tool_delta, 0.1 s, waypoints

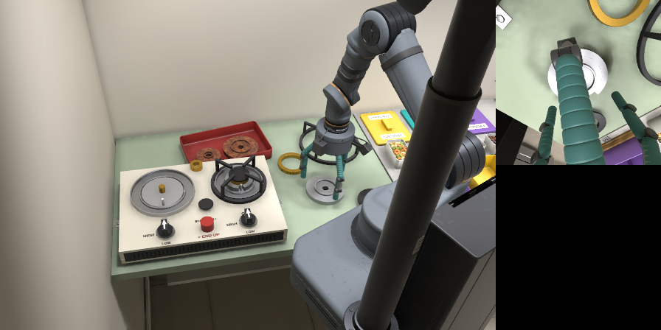R 234 946 980, 0 100 0, -23 0 97, 120. Base. Camera 987, 1 67 74, 100 -1 0

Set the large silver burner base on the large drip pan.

R500500530500500500500 B499500500
